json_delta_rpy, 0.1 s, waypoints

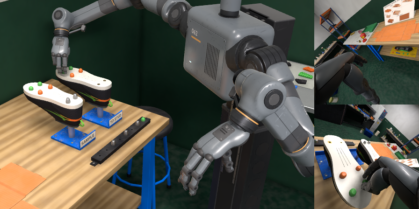R 448 -566 198, 0 0 -100, 47 88 0, 13, tips 15 31 124, 25 60 124, 6 62 125, -14 43 56. L 412 473 382, 0 0 -100, -100 0 0, 96, tips 17 13 122, 29 -106 123, 6 -107 125, -18 -107 121. Base. Camera 879 1078 978, -42 -77 -49, -89 45 5

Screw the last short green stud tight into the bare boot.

{"right": {"position": {"x": 1.3, "y": -1.6, "z": 1.7}, "rotation": {"roll": -0.4, "pitch": 0.0, "yaw": 27.2}, "grip": 0.21, "thumb": {"thumb_x": 0.5, "thumb_y": -4.6, "thumb_z": 0.0}, "index": {"index_x": 0.0, "index_y": 4.5, "index_z": 0.0}, "middle": {"middle_x": 0.0, "middle_y": 3.5, "middle_z": -0.5}, "ring": {"ring_x": 0.0, "ring_y": -1.0, "ring_z": 2.0}}, "left": {"position": {"x": 1.4, "y": -0.7, "z": -0.2}, "rotation": {"roll": 0.1, "pitch": 0.0, "yaw": 0.0}}}
